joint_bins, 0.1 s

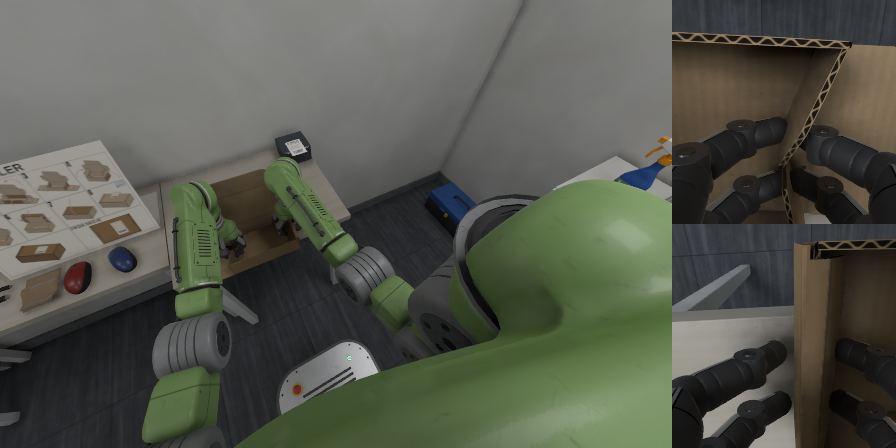R joints -11 -6 68 45 43 -125 -33, 552 -112 812, 11 0 -99, 4 100 0, 28, tips 18 -5 146, 18 38 147, -18 37 147, -18 -3 146. L joints -12 3 61 41 131 133 52, 551 97 807, 0 0 -100, 2 100 0, 0, tips 18 8 146, 18 -5 144, -18 -3 143, -18 10 146. Torso joints 637. Base. Camera 96 -33 1472, 49 -26 -83, -46 -89 0

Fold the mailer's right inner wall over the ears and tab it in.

128 128 128 128 128 128 128 0 128 134 125 128 118 124 128 118 124 128 137 121 128 128 128 128 128 128 128 0 128 128 128 128 128 128 128 128 128 128 128 128 128 128 128 128
